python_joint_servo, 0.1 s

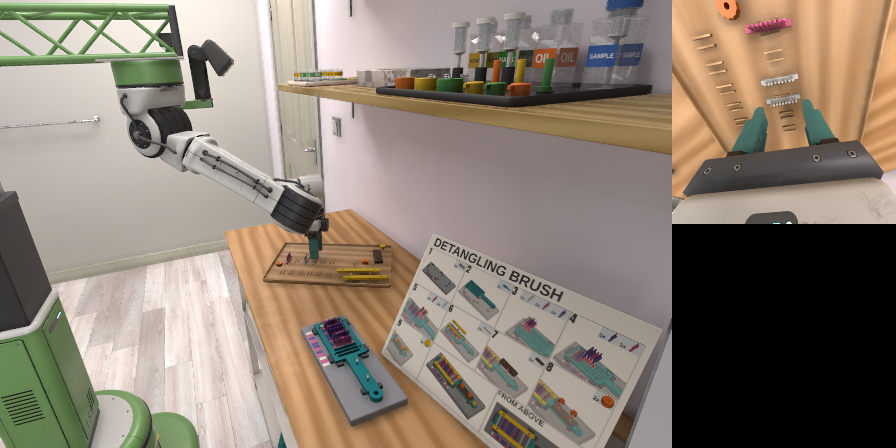R joints 44 65 -114 121 56 -85 113, 720 110 47, 0 -1 -100, 48 88 0, 50. Torso joints 535. Base. Camera 412 -997 620, 30 87 -38, 94 -34 -4
arm.servo_j([0.765, 1.131, -1.993, 2.111, 0.973, -1.477, 1.971])
arm.gripper.move(0.050)
torso.move(0.535)
base.move(0.000, 0.000, 0.000)

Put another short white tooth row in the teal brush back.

arm.servo_j([0.764, 1.115, -2.009, 2.091, 0.955, -1.464, 1.965])
